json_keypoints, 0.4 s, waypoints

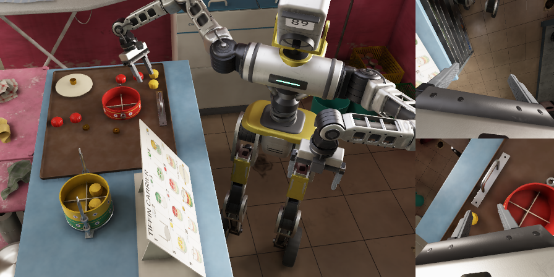R -58 -576 101, 15 46 -87, 95 -31 0, 56. L 379 137 265, 0 0 -100, 0 100 0, 110. Base. Camera 1171 74 1189, -66 -20 -73, -32 95 3
{"right": {"points": [-75.9, -631.3, 206.3, -94.0, -564.1, 101.3, -21.4, -587.4, 101.6]}, "left": {"points": [379.2, 137.2, 385.3, 379.2, 202.2, 265.2, 379.4, 72.2, 265.3]}, "base": [0.0, 0.0, 0.000]}

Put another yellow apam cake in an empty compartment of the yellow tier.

{"right": {"points": [-75.0, -631.4, 206.3, -93.6, -564.3, 101.4, -21.0, -587.4, 101.4]}, "left": {"points": [379.0, 137.5, 384.9, 379.1, 202.4, 264.9, 379.3, 72.4, 265.0]}, "base": [0.0, 0.0, -0.009]}
